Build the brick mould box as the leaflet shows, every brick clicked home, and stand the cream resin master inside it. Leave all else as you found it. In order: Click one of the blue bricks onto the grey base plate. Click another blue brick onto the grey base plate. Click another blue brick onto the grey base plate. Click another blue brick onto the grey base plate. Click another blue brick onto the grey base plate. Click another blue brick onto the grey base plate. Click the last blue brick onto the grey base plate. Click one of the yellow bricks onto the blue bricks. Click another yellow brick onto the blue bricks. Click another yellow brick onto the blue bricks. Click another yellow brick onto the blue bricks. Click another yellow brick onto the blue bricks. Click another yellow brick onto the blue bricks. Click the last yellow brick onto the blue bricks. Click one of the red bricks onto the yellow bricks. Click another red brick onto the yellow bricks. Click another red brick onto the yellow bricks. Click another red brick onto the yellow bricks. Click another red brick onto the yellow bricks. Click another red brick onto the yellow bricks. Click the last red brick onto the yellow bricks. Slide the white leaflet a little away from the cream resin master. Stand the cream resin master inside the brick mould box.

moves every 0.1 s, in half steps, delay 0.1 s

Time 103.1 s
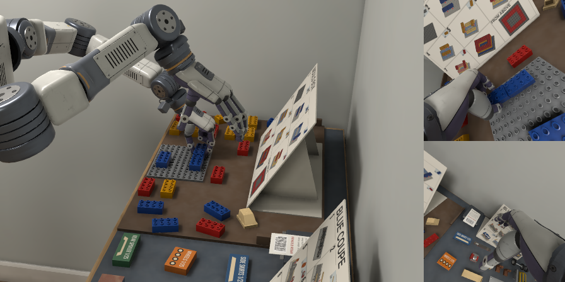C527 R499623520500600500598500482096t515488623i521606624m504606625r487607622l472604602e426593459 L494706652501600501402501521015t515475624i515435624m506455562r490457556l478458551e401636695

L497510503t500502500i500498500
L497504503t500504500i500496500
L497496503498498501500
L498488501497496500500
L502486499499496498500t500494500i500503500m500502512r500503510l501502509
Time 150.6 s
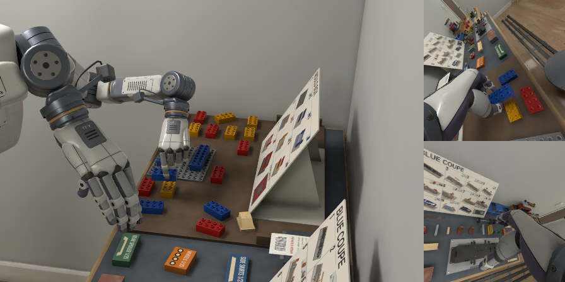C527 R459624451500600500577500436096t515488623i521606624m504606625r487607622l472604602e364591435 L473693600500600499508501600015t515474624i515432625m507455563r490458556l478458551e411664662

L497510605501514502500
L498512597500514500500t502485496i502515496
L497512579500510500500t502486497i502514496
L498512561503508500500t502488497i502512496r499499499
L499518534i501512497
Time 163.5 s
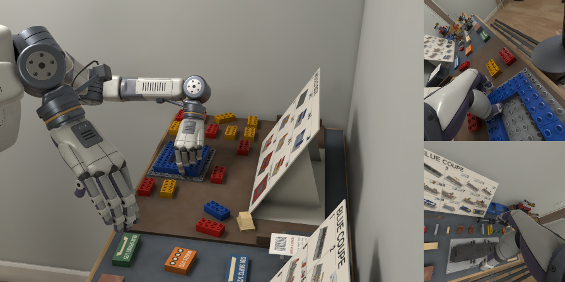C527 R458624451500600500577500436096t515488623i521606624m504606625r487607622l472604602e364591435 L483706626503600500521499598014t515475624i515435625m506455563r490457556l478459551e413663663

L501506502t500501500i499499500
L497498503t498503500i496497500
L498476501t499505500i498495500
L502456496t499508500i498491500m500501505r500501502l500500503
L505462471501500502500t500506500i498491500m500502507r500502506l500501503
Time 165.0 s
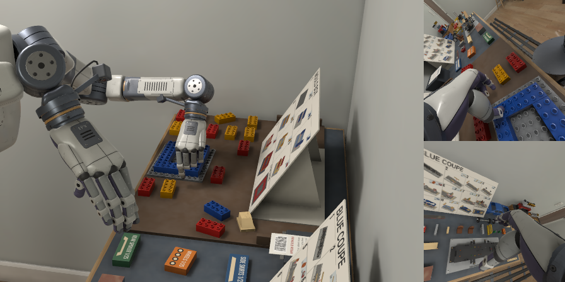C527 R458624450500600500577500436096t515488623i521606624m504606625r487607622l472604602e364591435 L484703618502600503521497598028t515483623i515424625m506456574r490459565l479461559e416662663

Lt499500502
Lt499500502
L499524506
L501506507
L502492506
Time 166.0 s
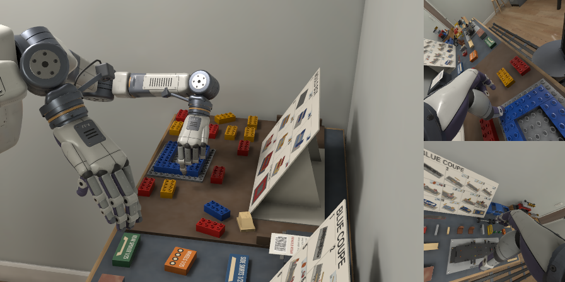C527 R459623451500600500577500436096t515488623i521606624m504606625r487607622l472604602e364591435 L486698614500600501527499596027t515483625i515424625m506456574r490460566l479461560e420660663

L549486404498538501500
L549490402500540500500
L544496408499538498500
L541500416499534498500
L539504420499532498500
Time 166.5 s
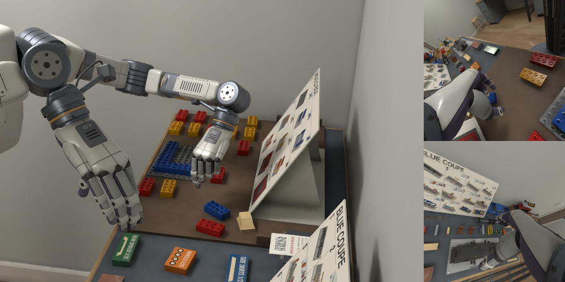C527 R459624451500600500577500436096t515488623i521606624m504606625r487607622l472604602e364591435 L498695591499600501557500582027t515482624i515424625m506456574r490460566l479461560e447651655

L533508430499528498500
L528510442500524500500
L517514466500514500500
L506520485
L499518498
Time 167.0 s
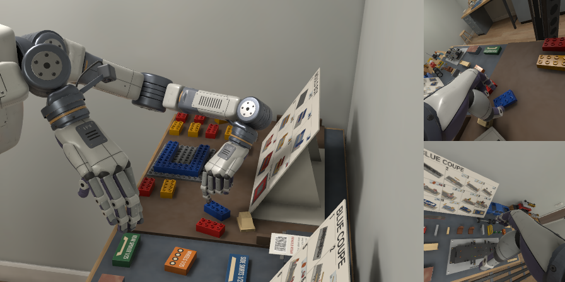C527 R459624451500600500577500436096t515488623i521606624m504606625r487607622l472604602e364591435 L505698578499600501572500569027t515483624i515424625m506456574r490460566l479461560e461655638

hold
hold
hold
L500512500
L500526503499500498500
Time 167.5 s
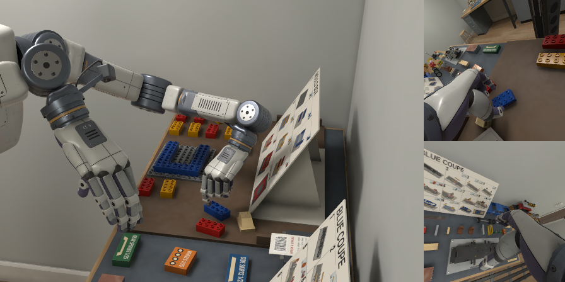C527 R459624451500600500577500436096t515488623i521606624m504606625r487607622l472604602e364591435 L505700577500600501572500569027t515483624i515424625m506456574r490460566l479461560e460656637

L498534501
L500532500t500495500i500506500
L500522500i500510500
L500512500t500495500i500504500
L500504500t500496500i500505500
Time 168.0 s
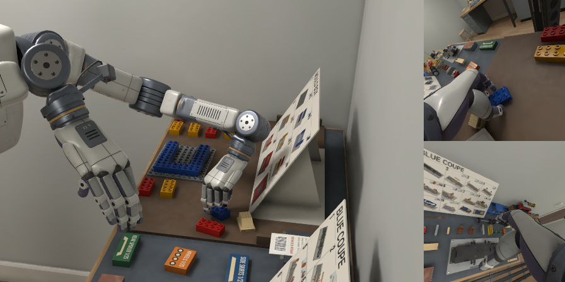C527 R459624451500600500577500436096t515488623i521606624m504606625r487607622l472604602e364591435 L505707578500600500572500569020t515479624i515430625m506456574r490460566l479461560e459658637

L500502500t500496500
Lt500496500
Lt501491498i501509498m500500499r500500499l500500499
Lt502479493i503521493m500500497r500500497l500500498
Lt503472490i505527489l501500497
Lt502476492i504524491m500500497r500500497
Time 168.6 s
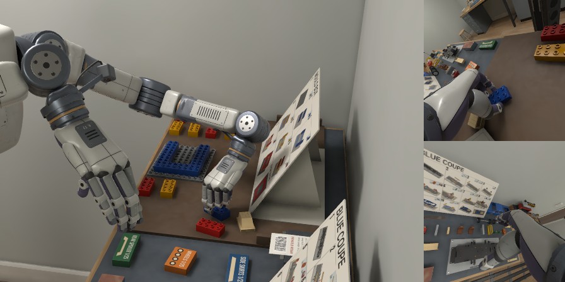C527 R459624451500600500577500436096t515488623i521606624m504606625r487607622l472604602e364591435 L505707578500600500572499569014t515474624i515433625m507456572r490460564l479461558e459658637

L500494500i503524492m500500497r500500497l501499497
L500468500t503474492i502526491m500500497
L500442503t503475492i503525491m500500497r500500497l500500498
L496444524500494500500t503478493i503523492m500500497r500499497l500500498
L489462550498490501500t503481495i501519494m500500497l500500498
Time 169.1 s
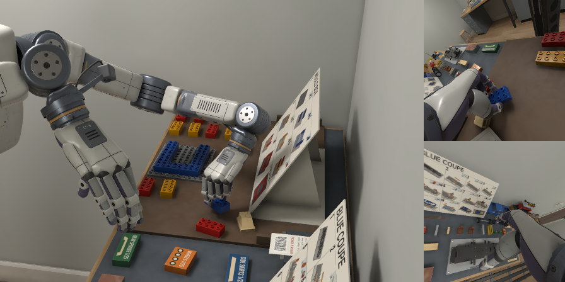C527 R459624451500600500577500436096t515488623i521606624m504606625r487607622l472604602e364591435 L505699578501600500572499570014t515474624i516433625m507456568r490460560l479460555e460656638

L482480576498484501500t502484496i502516496m500500497r500499497l500499498
L477484590500482500500t501487497i502513497m500500497l500499498
L476486598501480502500t501489497i502511497m500499498r500499498e443466576
L476488598501480502500t501491498i502509498m500499498l500499499
L476492601501478502500t501493499i501507498r499499499l500499499
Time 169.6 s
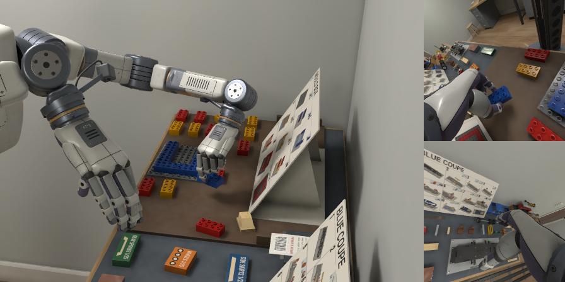C527 R459624451500600500577500436096t515488623i521606624m504606625r487607622l472604602e364591435 L500694599500600500561500580015t515475624i515433625m507456564r490459557l478459552e450647655

L476494601500478500500t501491498i501509497r499499500
L477496603500478500500t501488497i501511497
L476498601500480500500t501486497i502512497r500499500
L476502601501480502500t501482495i502517495e438496532
L476504601501480502500t502481494i503519494e443488531
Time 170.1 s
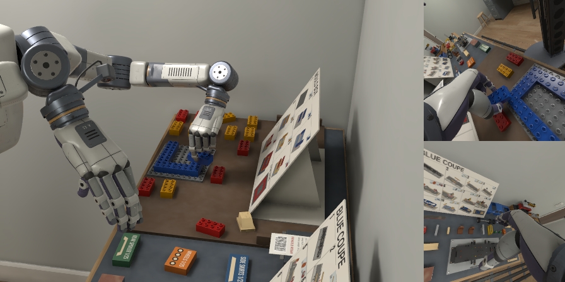C527 R459624451500600500577500436096t515488623i521606624m504606625r487607622l472604602e364591435 L493693624500600499545501589015t516474624i515433625m507455563r490457556l478458551e432651664

L477504603503480500500t501481495e446494523
L476508598503480500500t501482495e450504514
L478510594501480502500
L479510589500482500500
L483510572500486500500
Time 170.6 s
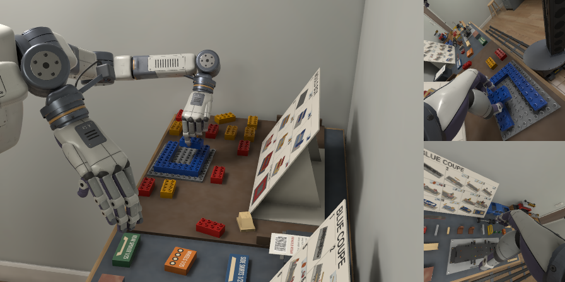C527 R459624451500600500577500436096t515488623i521606624m504606625r487607622l472604602e364591435 L487694649500600500528500596015t515474624i516433625m507455563r490457556l478458551e419650669

L487510554503488500500t501483496i502518495
L493516529
L498520510
L500516500500500500500t502484496i503516496
Lt501486496i502513496
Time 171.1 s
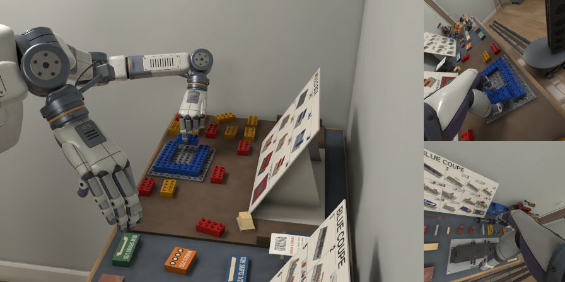C527 R459624451500600500577500436096t515488623i521606624m504606625r487607622l472604602e364591435 L484698658500600501521499598015t515475624i515434625m507455563r490457556l478458551e414651670

L500502500t501488497i502511497
Lt501490498i501510498
hold
L502500499499500506500t501488497i502512497
L503502500503500516500t501489498i502511497
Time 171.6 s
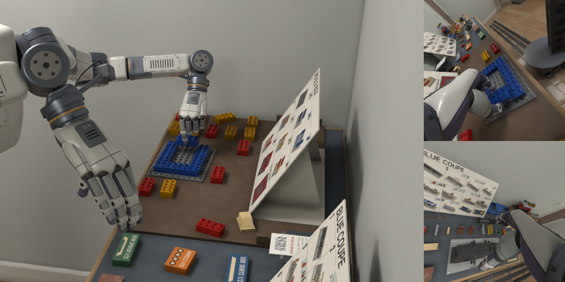C527 R459624451500600500577500436096t515488623i521606624m504606625r487607622l472604602e364591435 L484699659500600500521500598015t515475624i515433626m507455563r490457556l478458551e414652670

L504506499502500519500t501492498i501509497
L504510499502500512500i500508498
L502510499m500500501
L503506500500502500500t501487497i502512497
L504502499500502497500t501485497i503515496
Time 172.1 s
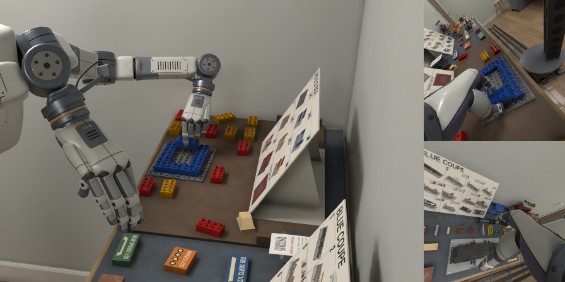C527 R459624451500600500577500436096t515488623i521606624m504606625r487607622l472604602e364591435 L485700658490600501521501598016t515475624i515433625m507455563r490457556l478458551e419650669

L504500499499502496500
L500502500497500490500i502515496m500500499
L496506501496500485500i501514496
L494510502496500485500t500487497i501513497
L496512501498500491500t500489497i501511497
